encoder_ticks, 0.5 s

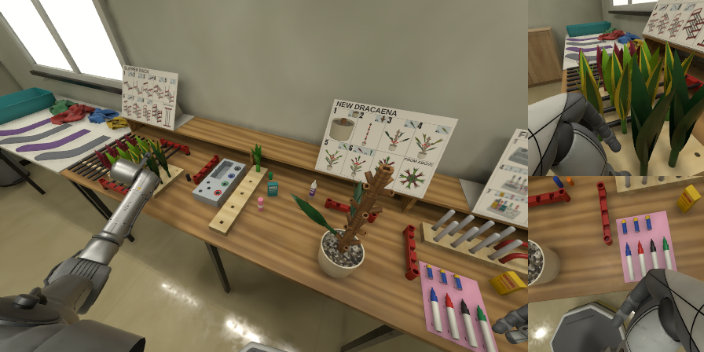R joints 33 122 -75 123 -48 45 -139, 296 -391 269, -35 75 -55, 47 -37 -80, 14, tips 15 29 134, 16 72 136, 7 47 80, -11 44 71. L joints 14 38 4 79 6 -63 88, 647 658 95, 47 -10 -88, -21 -98 0, 14, tips 15 -29 134, 17 -72 135, 6 -47 80, -10 -44 71. Torso joints 750. Base. Camera 134 18 713, 71 16 -69, 22 -98 0
2429,3441,1199,3452,1498,2564,464,14,15,29,134,16,72,136,7,47,80,-11,44,71,2210,2485,2088,2951,2116,1334,3050,14,15,-29,134,17,-72,135,6,-47,80,-10,-44,71,750,0,0,2048

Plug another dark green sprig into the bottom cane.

2429,3440,1200,3452,1498,2564,464,14,16,29,134,17,73,135,7,47,80,-11,44,71,2236,2472,2074,2896,2100,1365,3056,11,16,-33,134,16,-70,135,7,-47,80,-10,-44,71,750,0,0,2048
